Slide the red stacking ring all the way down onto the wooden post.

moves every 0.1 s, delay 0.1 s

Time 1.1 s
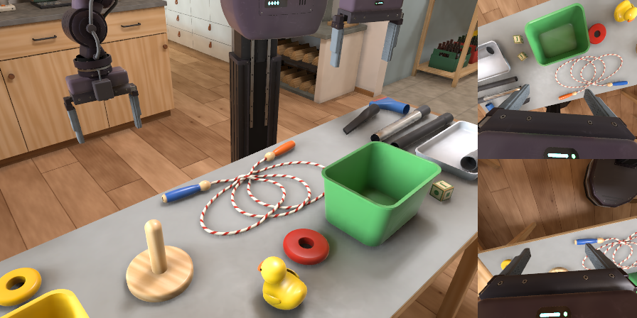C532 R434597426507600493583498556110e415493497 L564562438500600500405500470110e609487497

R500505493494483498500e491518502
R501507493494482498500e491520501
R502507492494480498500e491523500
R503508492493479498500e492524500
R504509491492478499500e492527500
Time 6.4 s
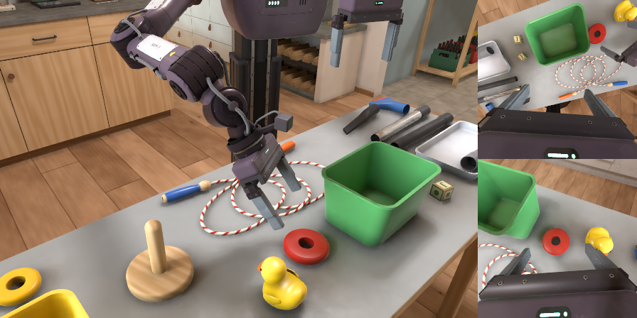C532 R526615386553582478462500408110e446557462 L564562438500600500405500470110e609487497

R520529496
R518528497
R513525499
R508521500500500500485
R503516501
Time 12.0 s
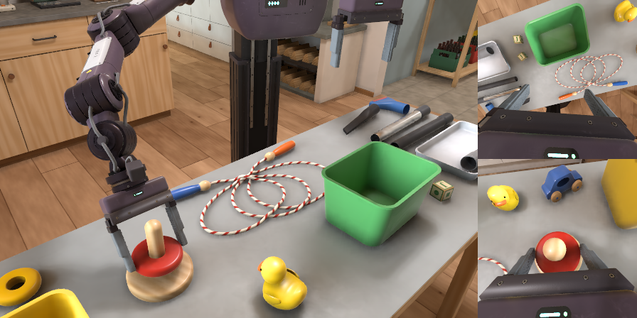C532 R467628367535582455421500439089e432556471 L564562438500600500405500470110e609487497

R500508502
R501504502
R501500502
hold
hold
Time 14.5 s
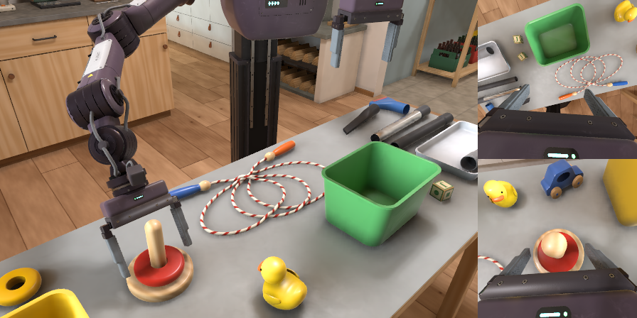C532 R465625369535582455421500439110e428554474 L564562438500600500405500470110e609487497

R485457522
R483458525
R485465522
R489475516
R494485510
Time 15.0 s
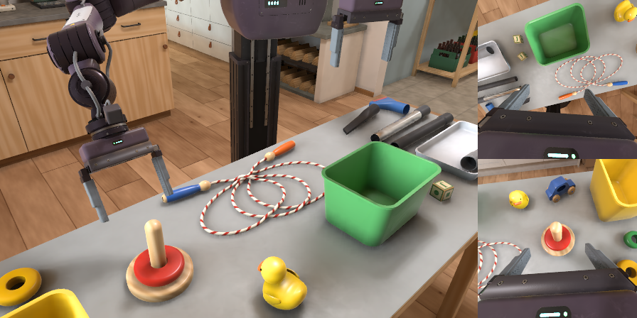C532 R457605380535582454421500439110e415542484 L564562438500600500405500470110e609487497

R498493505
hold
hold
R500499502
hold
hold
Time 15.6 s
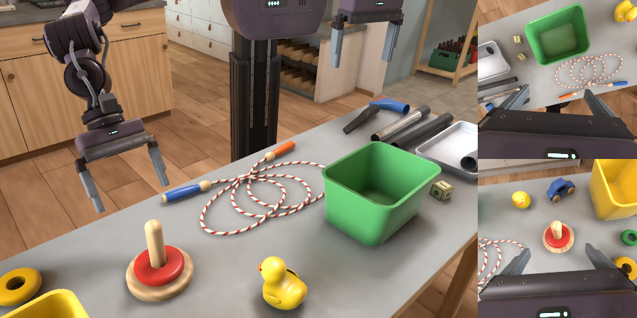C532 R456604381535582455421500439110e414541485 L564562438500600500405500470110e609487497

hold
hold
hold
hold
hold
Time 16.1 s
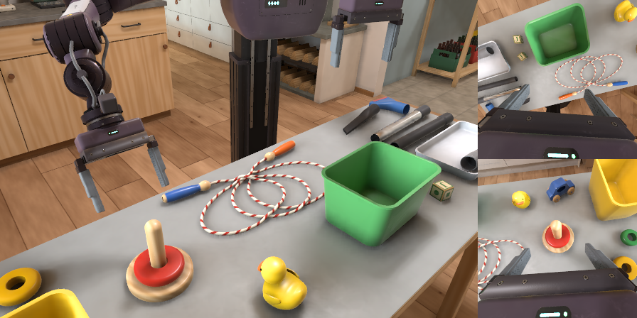C532 R456604381535582455421500439110e414541485 L564562438500600500405500470110e609487497

hold
hold
hold
hold
hold
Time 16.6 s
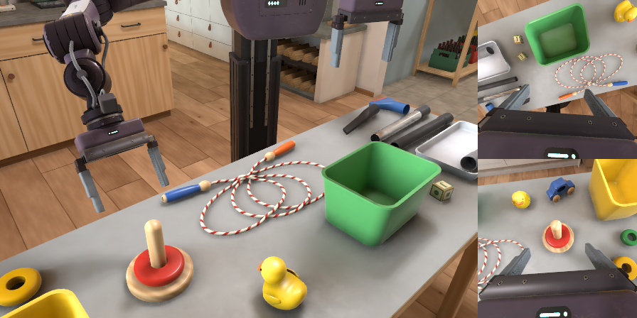C532 R456604381535582455421500439110e414541485 L564562438500600500405500470110e609487497

done
